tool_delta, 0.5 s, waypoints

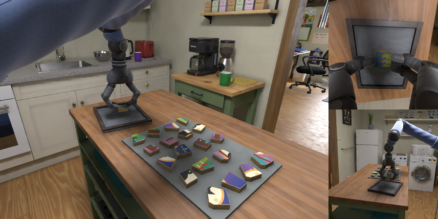R -188 340 829, -2 100 -1, -90 -2 -43, 36, tips 0 -31 159, 15 27 160, -15 28 160. Base. Camera 403, 0 39 92, 100 0 0

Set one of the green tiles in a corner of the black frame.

R405566506500499501485t500504499i500498499m500497499 B500500500
